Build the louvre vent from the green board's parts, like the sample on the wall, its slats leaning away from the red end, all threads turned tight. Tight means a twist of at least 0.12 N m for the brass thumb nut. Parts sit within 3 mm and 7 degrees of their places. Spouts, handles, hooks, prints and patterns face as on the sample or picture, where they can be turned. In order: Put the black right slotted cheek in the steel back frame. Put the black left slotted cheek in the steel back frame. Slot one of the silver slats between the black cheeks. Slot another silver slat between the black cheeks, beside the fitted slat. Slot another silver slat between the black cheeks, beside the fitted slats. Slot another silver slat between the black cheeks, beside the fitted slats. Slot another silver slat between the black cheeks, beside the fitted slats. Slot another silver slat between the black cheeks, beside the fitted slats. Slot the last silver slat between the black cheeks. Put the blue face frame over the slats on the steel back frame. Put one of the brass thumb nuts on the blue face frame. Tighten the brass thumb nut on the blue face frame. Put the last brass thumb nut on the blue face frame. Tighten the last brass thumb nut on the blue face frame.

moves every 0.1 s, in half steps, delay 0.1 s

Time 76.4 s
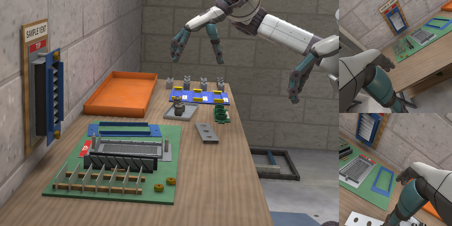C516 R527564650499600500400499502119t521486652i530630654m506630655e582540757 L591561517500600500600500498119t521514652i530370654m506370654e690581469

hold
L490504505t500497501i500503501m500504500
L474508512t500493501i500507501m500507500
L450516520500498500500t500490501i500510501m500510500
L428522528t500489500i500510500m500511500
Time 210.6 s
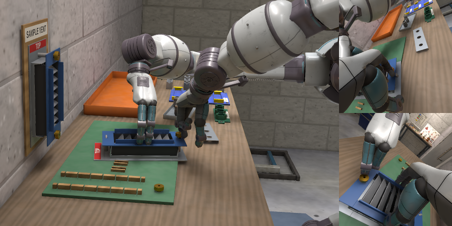C516 R487611595495600499513499401097t521500653i530617655m506618654e542583712 L519611584499600500547501412038t522484646i522404647m508446593e610501508

L472504508i499495500e479506506
L478504516i499494500
L484504521i499493500
L490504523i499493500
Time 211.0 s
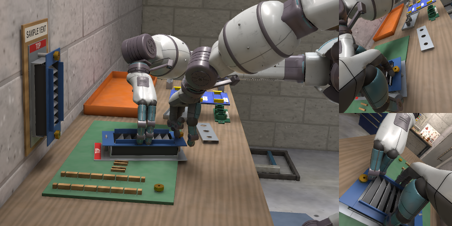C516 R487611595495600498513499401097t521500653i530617655m506618654e542583712 L514611586499600500547501412039t522484646i522404647m508446593e606501510

L497504524i499493500
L504504522i499496500
L510504519i500499500
L514504515i500501500
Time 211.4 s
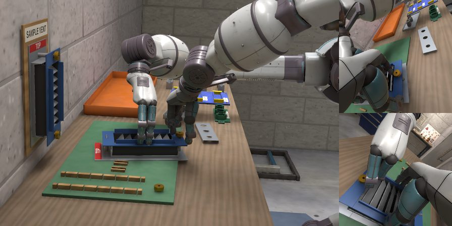C516 R488611596496600498514499401097t521500653i530617655m506618654e542583712 L514611591498600500548501412043t522484646i521395647m508446593e604499513

L516504512i500503500
L517502504i500505501
L520502499i501506501
L519504490i501508500
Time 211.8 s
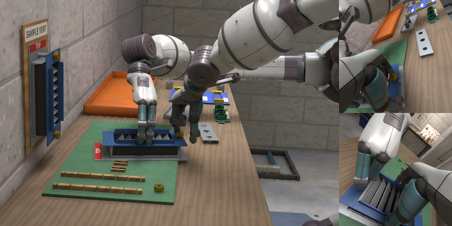C516 R488611596496600498513499401097t521500653i530617655m506618654e542583712 L518611593498600500547501412044t522484646i521393648m508446593e607498513

L516504485i501510500
L511504478i500510499
L507506474i500510499
L498506472i499508499
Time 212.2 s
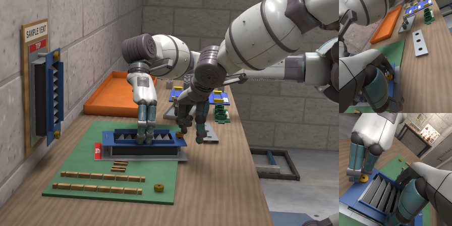C516 R488611595495600498513499401097t521500653i530617654m506618654e542583712 L522611589498600500547501412040t522484646i523402647m508446593e610498510

L490504472
L483502477i499498500
L478502483i499495500
L474502493
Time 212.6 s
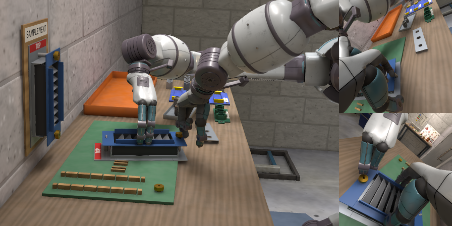C516 R487611595495600498513499401097t521500653i530617655m506618654e542583712 L519611584499600500547501412038t522484646i522404647m508446593e611500508

L472502502
L474504509e481506507
L477504514i500497501e481506507
L486504519
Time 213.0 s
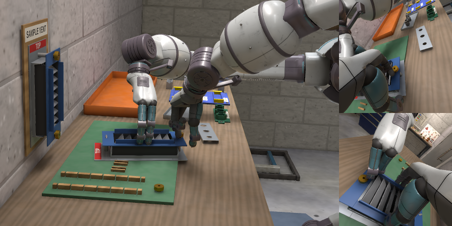C516 R487611595495600498513499401097t521500653i530617655m506618654e542583712 L514611585499600500547501412039t522484646i522403647m508446593e607502509

L492504522
R497522500 L499504523i500496501
L504504522i500496500
L510504519i500499500
